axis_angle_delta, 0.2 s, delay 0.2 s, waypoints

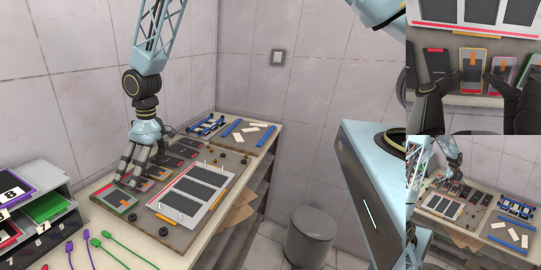R 680 -68 49, -1 0 -100, 12 99 0, 42, tips 0 -34 176, 30 122 159, 0 31 178, -30 122 159. Camera 309 418 447, 33 -84 -43, -93 -37 1

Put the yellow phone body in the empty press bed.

position: 0.0 0.0 -0.1; rotation: 0.08 -0.09 -0.99 0.2; gripper: 3.6; thumb: 0.0 0.5 0.0; index: 0.0 0.3 -0.3; middle: 0.0 -0.5 0.0; ring: 0.0 0.3 -0.3
